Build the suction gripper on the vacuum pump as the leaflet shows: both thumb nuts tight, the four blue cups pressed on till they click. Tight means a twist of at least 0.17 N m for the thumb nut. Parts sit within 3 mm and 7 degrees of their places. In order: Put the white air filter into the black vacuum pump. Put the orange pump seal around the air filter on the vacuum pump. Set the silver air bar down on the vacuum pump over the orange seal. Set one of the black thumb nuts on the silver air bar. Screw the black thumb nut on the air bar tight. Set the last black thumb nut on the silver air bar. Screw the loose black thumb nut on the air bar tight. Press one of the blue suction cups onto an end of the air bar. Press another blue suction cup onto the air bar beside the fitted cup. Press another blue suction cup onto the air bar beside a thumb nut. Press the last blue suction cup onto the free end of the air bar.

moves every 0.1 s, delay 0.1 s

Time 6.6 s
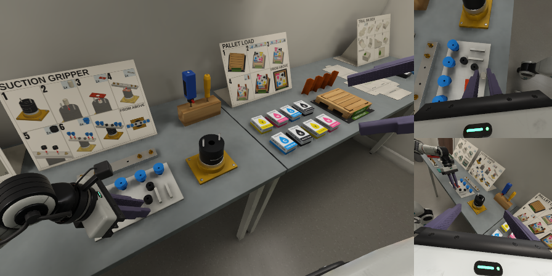C544 R572550326421551533528482594128e628573255 L457623306535587536571501429019e387584226

hold
hold
L500491500
L501479501500501500500
L507467507499503500500
L515460514499504500500
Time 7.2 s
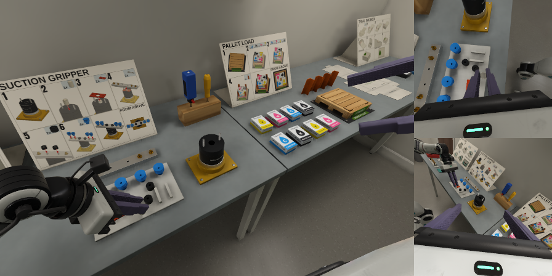C544 R572550326421551533528482594128e628573255 L457617307535587535570501428018e387583228

L525463523500505500500
L531469529500505500500
L535475533500505500500
L537479535501505500500e534488542
L537481535501504500500e536487538
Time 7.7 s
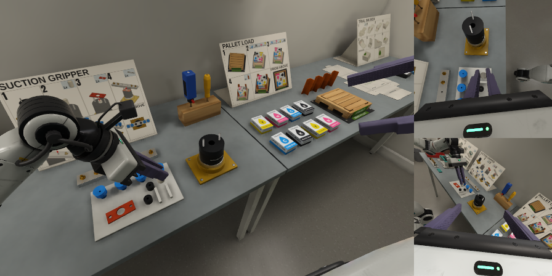C544 R572550326421551533528482594128e628573255 L473599321538587530562500422018e397575252

L536481535501504500500
L536480536501505499500
L537481536501505499500
L537484536502504500500
L537489536502504500500
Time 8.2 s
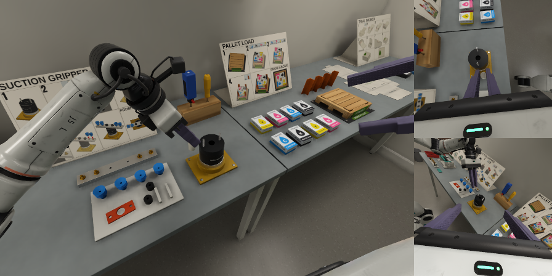C544 R572550326421551533528482594128e628573255 L494588341541587526555499416018e418564272

L531504531501504499500
L523519523501503499500
L512523513502502500500
L503519505
L499512501
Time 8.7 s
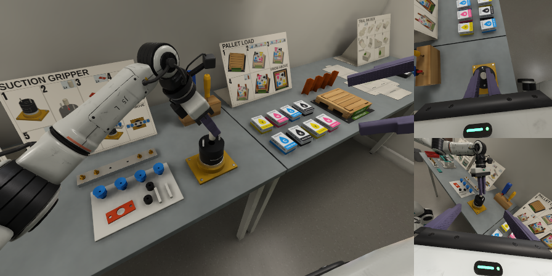C544 R572550326421551533528482594128e628573255 L506594353543587524549500413018e436557278

hold
hold
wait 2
L499501500
L499502500
L499503500
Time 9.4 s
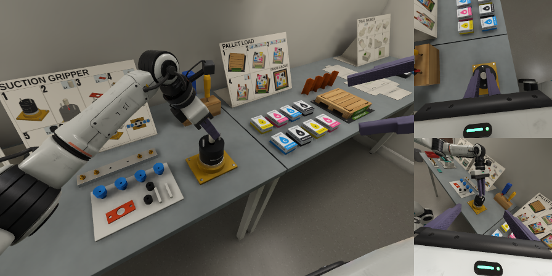C544 R572550326421551533528482594128e628573255 L506596353543587525549501413018e435559278

L499505500
L500505500
L500505501
L500505501
L500506501
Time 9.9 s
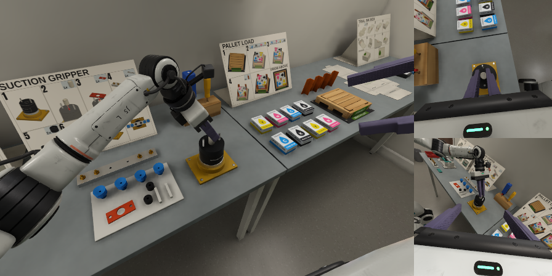C544 R572550326421551533528482594128e628573255 L506598353543587525549500413018e435560278

L500505500
L500505500
L500505501
L500505501
L500504501
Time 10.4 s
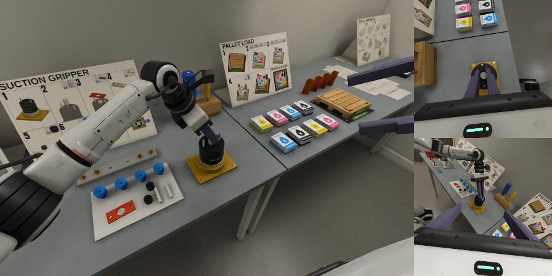C544 R572550326421551533528482594128e628573255 L506601353543587525549500413018e435561277

L499503501
hold
hold
L500500501500500500529
hold
hold
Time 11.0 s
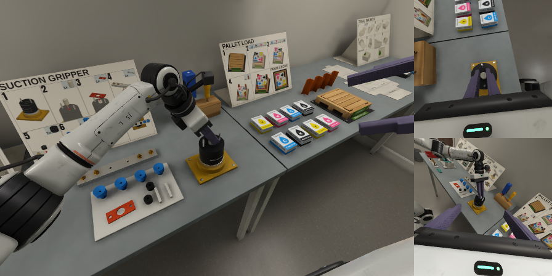C544 R572550326421551533528482594128e628573255 L506602353543587525549500413018e435562277

hold
hold
L500500500
hold
hold
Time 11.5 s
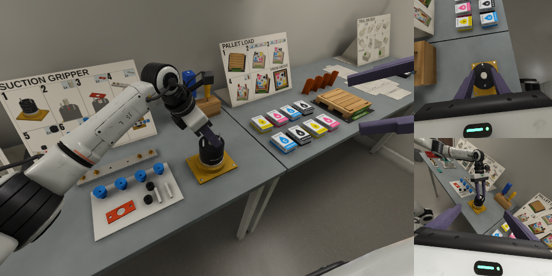C544 R572550326421551533528482594128e628573255 L506602353543587525549501413047e435562277

L500493500
L498484498500499500500e499497501
L489481492
L478484485500499500500
L468494478500499499500
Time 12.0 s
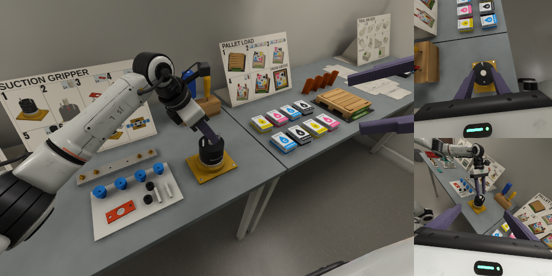C544 R572550326420551533528482594128e628573255 L502595351543587526550501414047e433561277

L461504473499499499500
L458510471499499500500
L458512470499499500500
L458513470499499500500e463519469
L458513470499499500500e466517467
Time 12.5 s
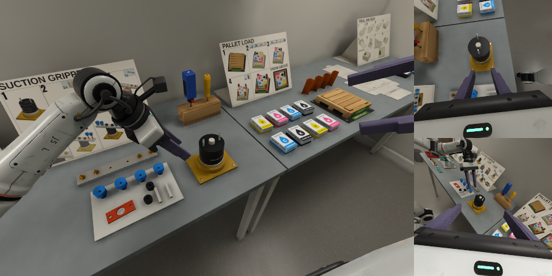C544 R572550326420551533528482594128e628573255 L480598336542586527553501415047e411569266

L458512470e466513465
L458512471499499500500
L458513471
L458513471499499500500
L459516471
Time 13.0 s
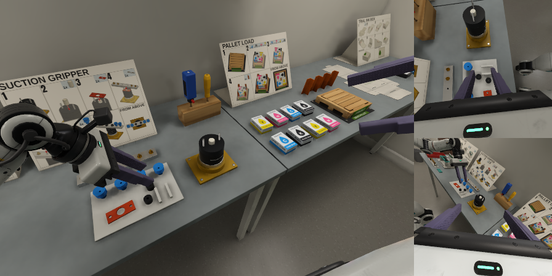C544 R572550326420551533528482594128e628573255 L457605319542586528555500416047e392576246

L462521473499499499500
L470528479
L479532486500499500500
L489528493
L497519498
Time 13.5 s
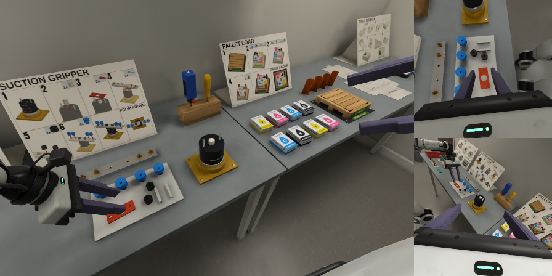C544 R572550326420551533528482594128e628573255 L441619308542586529556500417047e382578223

L500510500
hold
hold
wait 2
L500506500
L500511501
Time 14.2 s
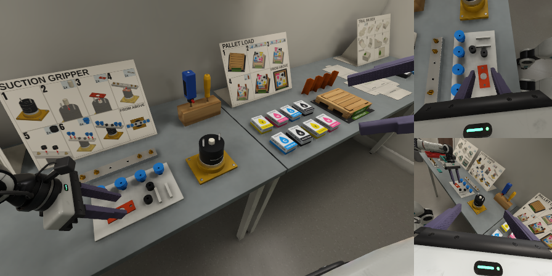C544 R572550326421551533528482594128e628573255 L440622308542586528556500417047e382579221

L500512501
L500510500500500501500
L500506500
hold
hold
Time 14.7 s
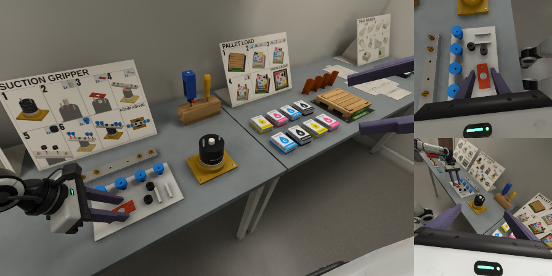C544 R572550326421551533528482594128e628573255 L441628308541587528556500417047e383581221

hold
hold
L500500500500500500460
L500500500500500500460
L500500500500500500460
L500500500500500500460
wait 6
L500490500
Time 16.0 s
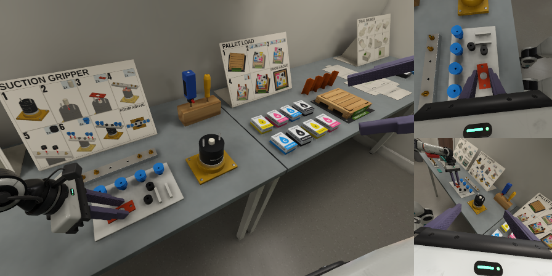C544 R572550326421551533528482594128e628573255 L441628308541587528556500417033e383581221

L502479501
L511469508500501500500
L523463516
L530462520499501500500
L532463522500502500500
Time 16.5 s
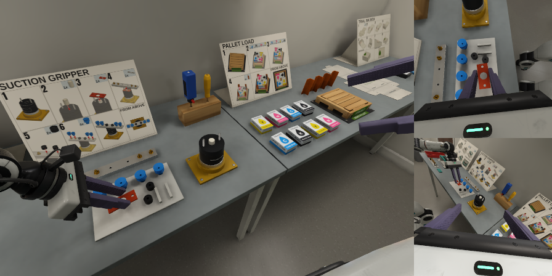C544 R572550326421551533528482594128e628573255 L446615312542586528556500417033e384578229

L533464523
L534465524500501500500
L535468525500501500500
L537470525501501500500e530485539
L539475526501501500500
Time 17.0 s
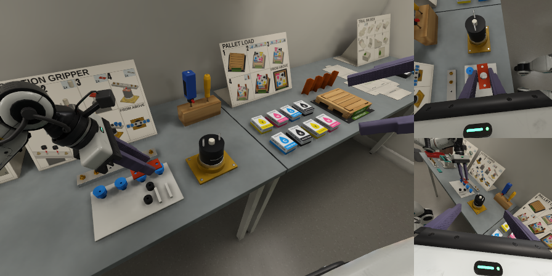C544 R572550326421551533528482594128e628573255 L464595325542587526553500415033e396571253

L541480528501501499500
L542487530501501499500
L543492531501501500500
L544497531501501500500
L544501530501501500500
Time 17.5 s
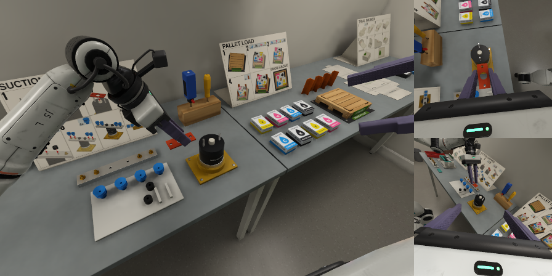C544 R572550326421551533528482594128e628573255 L487586340543587525551499414033e416561272

L539507528501501499500
L532513524502501499500
L519517515
L506516505
L499511501
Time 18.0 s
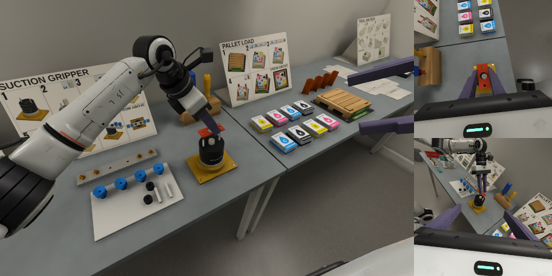C544 R572550326421551533528482594128e628573255 L506590353544587524549500413033e435555279

L499504500500500500500
L499501500
hold
hold
hold
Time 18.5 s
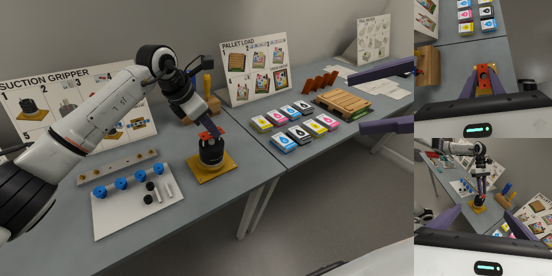C544 R572550326421551533528482594128e628573255 L506593354544587525549500413033e435557278

L500502499
L500503498
L500504498
L500505499
L500505500
L500505500e503506499
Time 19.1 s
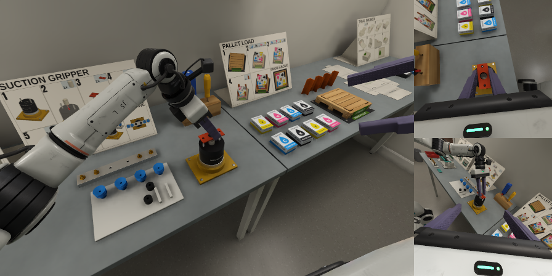C544 R572550326421551533528482594128e628573255 L506595353544587525549500413033e434558278

L500506500
L500506500
L500505500
L500505500
L500505500
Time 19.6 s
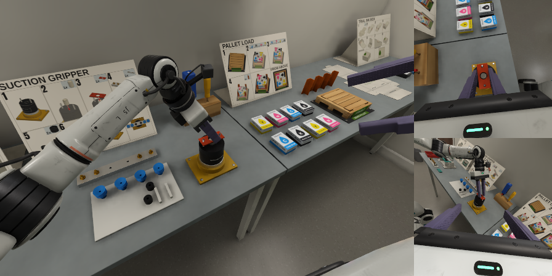C544 R572550326421551533528482594128e628573255 L506598353544587525549500413033e435561277

L500505500
L500505500
L500505500
L500506500
L500505500
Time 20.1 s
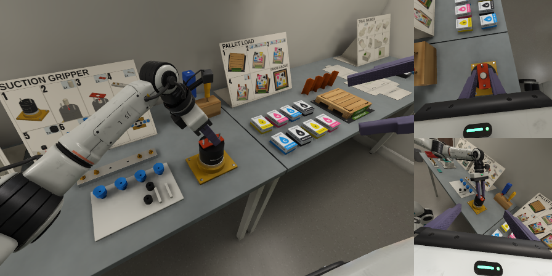C544 R572550326421551533528482594128e628573255 L506601353544587525549500413033e435562277

L500503500
hold
hold
L500500500500500500522
hold
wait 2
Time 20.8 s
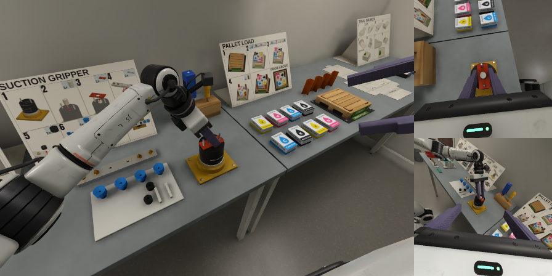C544 R572550326421551533528482594128e628573255 L506602353544587525549500413033e435563277

hold
hold
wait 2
L500492500
L498484500
L487478500
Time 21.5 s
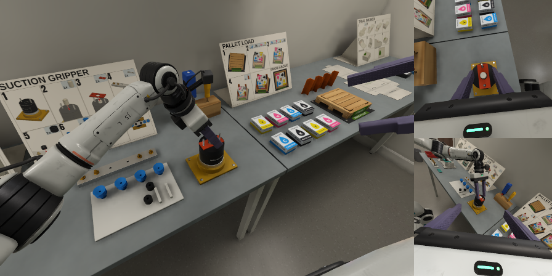C544 R572550326421551533528482594128e628573255 L506600353544586525549500413055e435562277

L474478499500501499500
L460485498
L451494498500500499500
L448499498
L448502497500500499500
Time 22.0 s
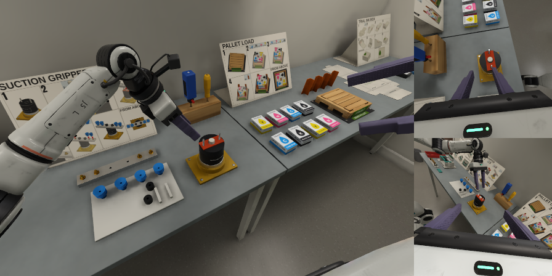C544 R572550326420551533528482594128e628573255 L486592352545586525549500413055e423560275

L448506497
L448510497500500499500e475509484
L449513498e478509484
L450516498e480507485
L451519498500500500500
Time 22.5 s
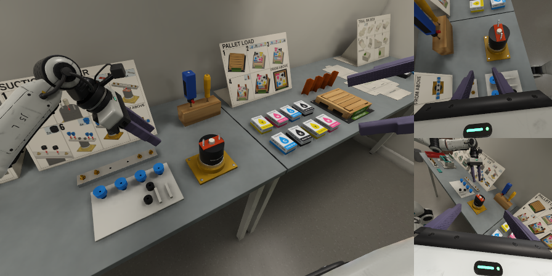C544 R572550326421551533528482594128e628573255 L457597351546585526549500413055e407564266

L452522498500500499500
L453525497
L454525498
L459526498501500500500
L467527498
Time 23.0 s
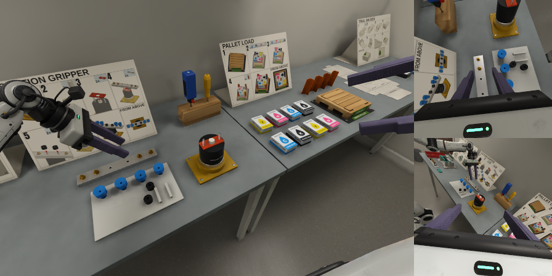C544 R572550326421551533528482594128e628573255 L431610349548584526549499413055e398567258

L480524499500500500500
L494518500
L501510500
hold
L500500501
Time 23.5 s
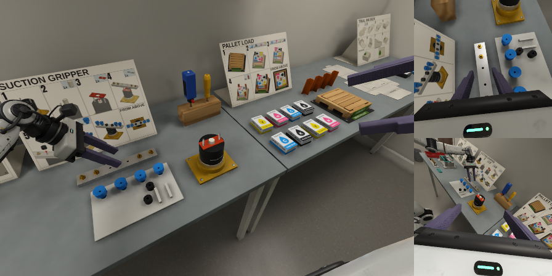C544 R572550326421551533528482594128e628573255 L424619349548584526548499412055e398569256

hold
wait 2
L500508499
L500517499501499500500
L500519499
L499516499
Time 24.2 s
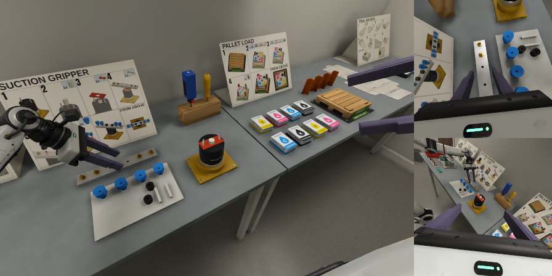C544 R572550326421551533528482594128e628573255 L424624348548584527549500413055e398571256

L500512500
L500510500
hold
L500502500
L500500500
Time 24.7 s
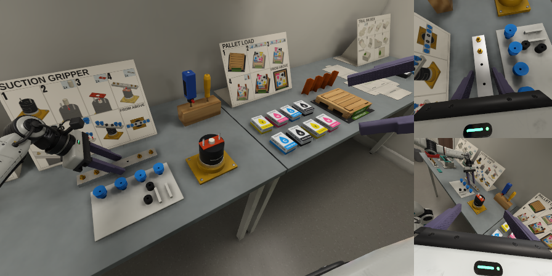C544 R572550326421551533528482594128e628573255 L424629348548584527549500413055e399573255

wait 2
L500500500500500500460
L500500500500500500460
L500500500500500500460
L500500500500500500460
L500500500500500500490
L500500500500500500490
L500500500500500500490
hold
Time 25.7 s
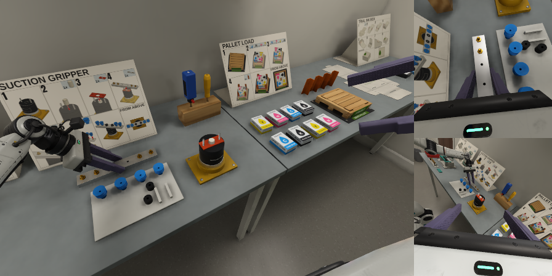C544 R572550326421551533528482594128e628573255 L424629348548584527549500413042e399573255

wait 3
L500491500
L502482500
L511469502
L522462501
L531460502
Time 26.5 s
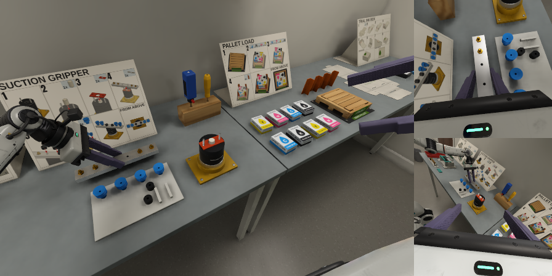C544 R572550326421551533528482594128e628573255 L428620349547584527549500413042e398571255

L535463501e506495508
L537464502
L537465502
L538466501
L539467501
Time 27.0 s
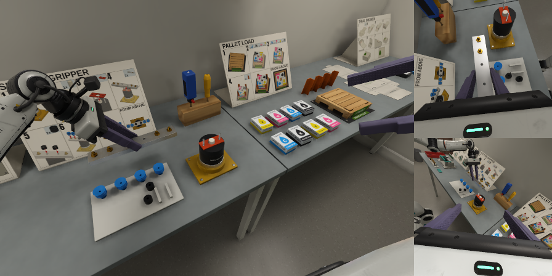C544 R572550326421551533528482594128e628573255 L447600350547584527549500413042e401567260

L541470502
L543474502
L545479502
L547484503
L548490503
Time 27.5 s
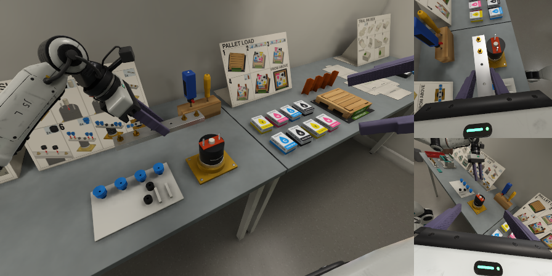C544 R572550326421551533528482594128e628573255 L471587351547584527549500413042e410560269

L549494502
L550498502e531499512
L549500502
L542507502
L532513502
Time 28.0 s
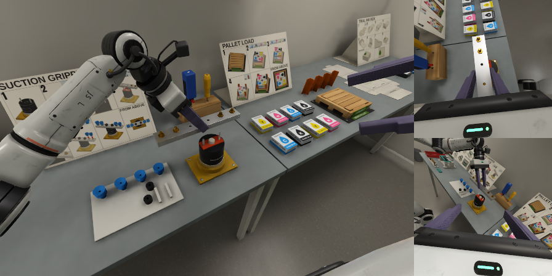C544 R572550326421551533528482594128e628573255 L498586352547584527549500413042e426558276

L518515500
L505513500
L500507500500501499500
hold
hold
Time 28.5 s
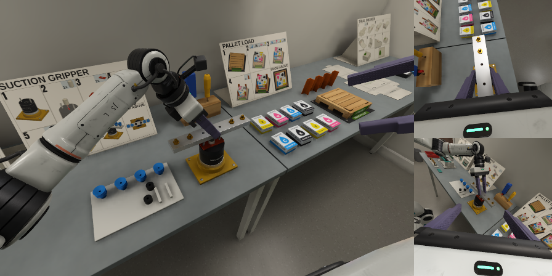C544 R572550326421551533528482594128e628573255 L505592353548584526549500413042e432560277

hold
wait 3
L500498499
hold
L499499499
hold
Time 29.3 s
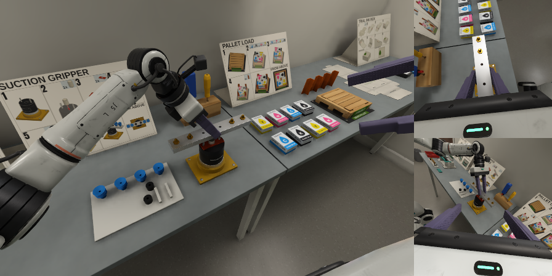C544 R572550326421551533528482594128e628573255 L505592353548584526549500413042e431560277

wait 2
L500500500
L500502499
L500503499
L500503500
L500504500
